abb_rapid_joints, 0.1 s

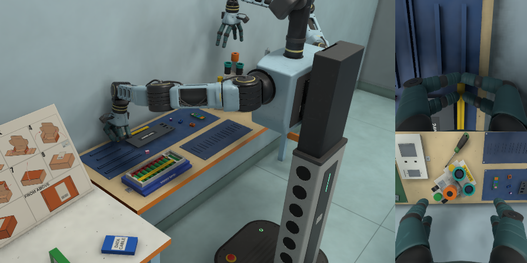R joints 123 45 -106 82 -68 101 126, 511 -256 317, 0 0 -100, 0 100 0, 112, tips 19 -66 131, 19 66 131, -19 66 131, -19 -66 131. L joints 82 37 -101 55 -97 76 21, 590 363 13, 0 19 -98, 100 0 0, 0, tips 18 7 108, 19 -7 108, -19 -10 109, -19 10 109. Torso joints 634. Base. Camera -564 1216 901, 56 -66 -51, -75 -66 3
T_ROB_R: MoveAbsJ [123.2,44.9,-105.9,82.2,-68.1,101.0,126.1], vmax, fine, tool0;
T_ROB_R: g_MoveTo 111.7;
T_ROB_R: Set_thumb [18.6,-65.9,131.1];
T_ROB_R: Set_index [18.6,65.7,131.2];
T_ROB_R: Set_middle [-18.6,65.7,131.2];
T_ROB_R: Set_ring [-18.6,-65.7,131.2];
T_ROB_L: MoveAbsJ [81.6,37.4,-101.4,54.7,-97.0,76.0,20.7], vmax, fine, tool0;
T_ROB_L: g_MoveTo 0.0;
T_ROB_L: Set_thumb [18.5,6.6,108.1];
T_ROB_L: Set_index [18.6,-6.9,108.4];
T_ROB_L: Set_middle [-18.6,-9.8,109.4];
T_ROB_L: Set_ring [-18.6,9.8,109.4];
Set_torso [634.2];
Set_base [0.0,0.0,0.0];

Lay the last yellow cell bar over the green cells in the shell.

T_ROB_L: MoveAbsJ [83.1,38.1,-101.1,56.1,-96.8,77.8,20.8], vmax, fine, tool0;
T_ROB_L: g_MoveTo 0.1;
T_ROB_L: Set_thumb [18.4,5.8,107.7];
T_ROB_L: Set_index [18.6,-5.6,107.0];
T_ROB_L: Set_middle [-18.6,-6.2,107.4];
T_ROB_L: Set_ring [-18.6,6.6,107.5];
Set_base [0.1,0.1,0.0];
